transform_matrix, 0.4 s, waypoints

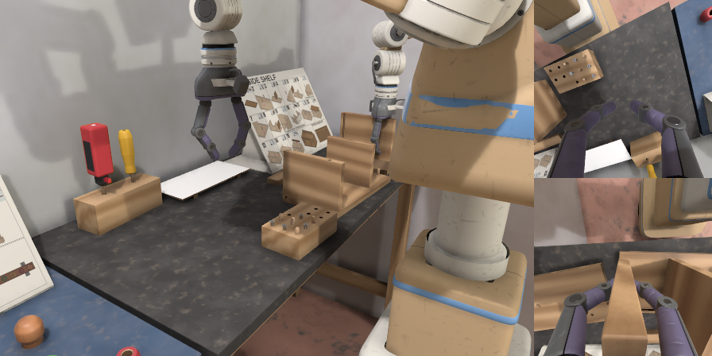R 301 -415 92, 0 -1 -100, 9 100 -1, 9, tips 0 -13 145, 0 13 146. L 402 140 211, -2 0 -100, 37 93 -1, 19, tips 0 18 146, 0 -18 146. Base. Camera -60 688 430, 52 -78 -36, -83 -56 0
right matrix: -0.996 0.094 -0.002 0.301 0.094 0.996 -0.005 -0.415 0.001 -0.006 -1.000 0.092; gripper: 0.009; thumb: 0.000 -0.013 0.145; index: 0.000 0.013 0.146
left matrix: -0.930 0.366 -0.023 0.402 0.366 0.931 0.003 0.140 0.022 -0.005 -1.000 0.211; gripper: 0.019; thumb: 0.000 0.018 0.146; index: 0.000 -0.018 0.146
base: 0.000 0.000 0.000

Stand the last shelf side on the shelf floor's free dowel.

right matrix: -0.996 0.089 0.003 0.301 0.089 0.996 -0.001 -0.415 -0.003 -0.001 -1.000 0.082; gripper: 0.000; thumb: 0.000 0.022 0.120; index: 0.000 -0.037 0.103
left matrix: -0.930 0.366 -0.023 0.403 0.366 0.930 0.003 0.141 0.022 -0.005 -1.000 0.211; gripper: 0.020; thumb: 0.000 0.019 0.146; index: 0.000 -0.018 0.147
base: -0.001 0.001 0.000
